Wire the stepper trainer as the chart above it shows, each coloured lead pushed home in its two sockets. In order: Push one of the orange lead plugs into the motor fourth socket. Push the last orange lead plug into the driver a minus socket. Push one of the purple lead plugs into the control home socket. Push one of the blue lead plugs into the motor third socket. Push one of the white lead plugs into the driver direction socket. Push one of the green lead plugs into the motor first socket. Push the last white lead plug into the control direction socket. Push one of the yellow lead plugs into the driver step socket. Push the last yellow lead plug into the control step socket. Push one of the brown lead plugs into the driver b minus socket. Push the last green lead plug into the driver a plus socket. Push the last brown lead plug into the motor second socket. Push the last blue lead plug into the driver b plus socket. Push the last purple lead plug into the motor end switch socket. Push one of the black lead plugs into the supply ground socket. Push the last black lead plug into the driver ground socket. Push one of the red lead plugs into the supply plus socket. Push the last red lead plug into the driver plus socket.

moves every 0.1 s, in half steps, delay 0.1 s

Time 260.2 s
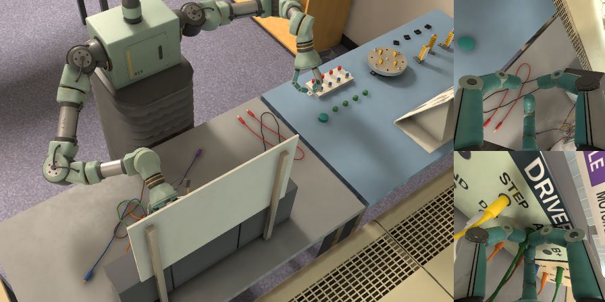C552 R474830432547545425436458435007t500486632i505503628m488507633e377816476 L587803560525583450537444426026t500521633i518490633m482489633e559778654

R504496491
hold
hold
R499498497t500511493i494497496m514491489
R496498502t500505496i501501500m507495494e503512507
R494498505t500498499i509505504m499500498e503520509
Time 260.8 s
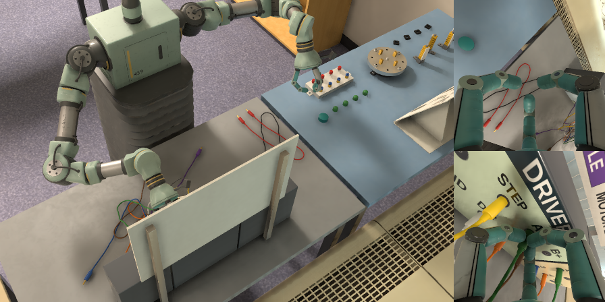C552 R474830432548545425436458435006t500486632i504502627m488507633e377816476 L587803560525583450537444426026t500521633i518490633m482489633e559778654

Rt500496500i511507505m496502500e503520509
R493496510t500495501i510506505m495501501
R488492514t500495501i508505503m494502501
R477482530t500494501i508505502
R464474548501498498500t500496500i504502500e476512510
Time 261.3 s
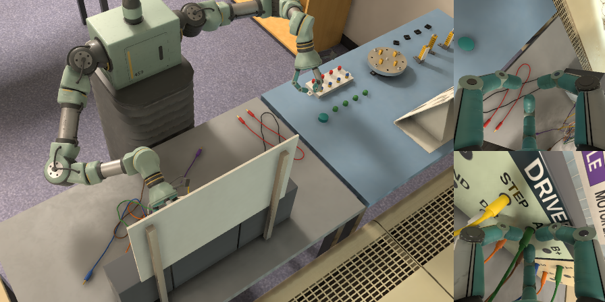C552 R473829435548545424436458435025t500479633i517510633m482510633e376819478 L587803560525583450537444426026t500521633i518490633m482489633e559778654

R457472555510490492500t500499500i501500500e453512516
R455474554519480484500t500501500
R458480554526474479500
R461490556529472479500
R466498557531470483500
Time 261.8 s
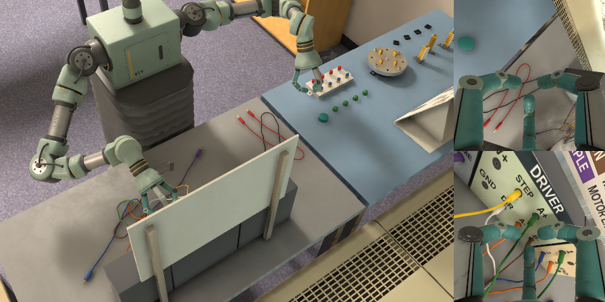C552 R464825447562548439443475422027t500478633i519511633m481511633e360817481 L587803560525583450537444426026t500521633i518490633m482489633e559778654

R469504556534470487500
R470506557534470489500
R472510558535470492500
R474512559537470496500
R475512558537470499500
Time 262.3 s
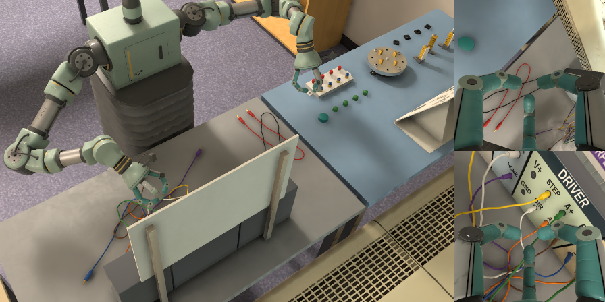C552 R459827460576555465459499409027t500478633i519511633m481511633e347810483 L587803559525583450537444426026t500521633i518490633m482489633e559778654

R476514556537470503500
R476514556535472505500
R476512556535472509500
R477512557534470511500
R477512557533470516500
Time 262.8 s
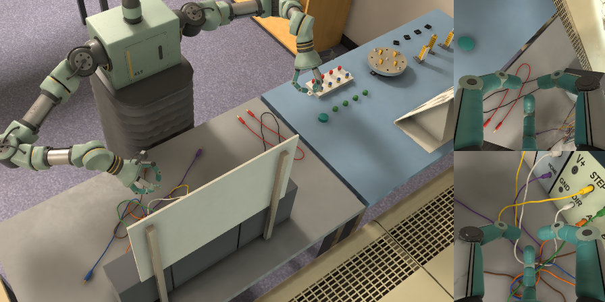C552 R454831473578563499479524405027t500478633i519511633m481511633e339802484 L587803559525583450537444426026t500521633i518490633m482489633e559778654

R477514557532470517500
R478512560530470520500
R481512560527470524500
R481514560525470527500
R479514558524470529500
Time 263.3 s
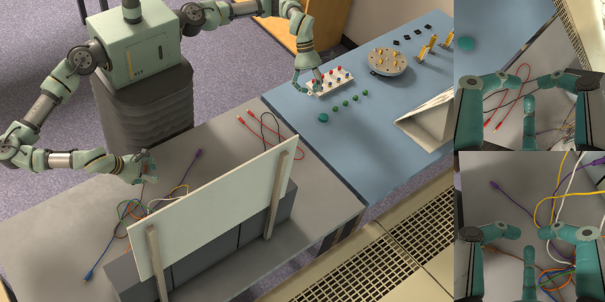C552 R448835488562571533496545411027t500478633i519511633m481511633e343799480 L587803559525583450537444426026t500521633i518490633m482489633e559778654

R479514558520470531500
R479514558516472533500
R481516560513472534500
R481518560511472534500
R483524556508470535500
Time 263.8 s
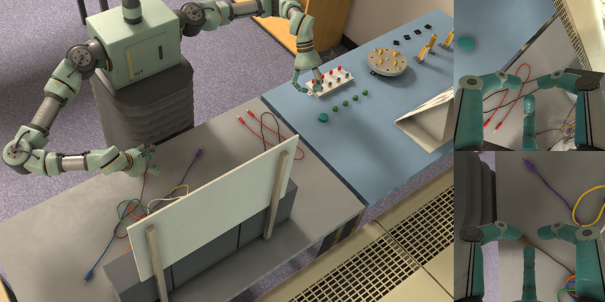C552 R444838501537577552502555417027t500478633i519511633m481511633e351798476 L587803559525583450537444426026t500521633i518490633m482489633e559778654

R484530552504470537500
R488540543501470537500
R491548530498472535500
R496554517496478527500
R497552508497488515500
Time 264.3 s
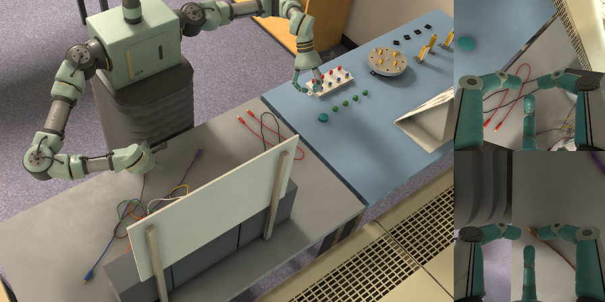C552 R440847510502581558505558419027t500478633i519511633m481511633e367799471 L587803559525583450537444426026t500521633i518490633m482489633e559778654

R496536502497494508500
R496516502499498502500
R497502501
hold
hold
R488506504
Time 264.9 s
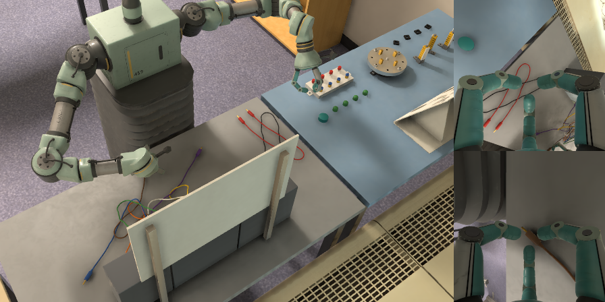C552 R440853511496582557506557418027t500478633i519511633m481511633e372802471 L587803560525583450537444426026t500521633i518490633m482489633e559778654

R477516506
R474526506
R479532505500498500500
R488530504
R493524503
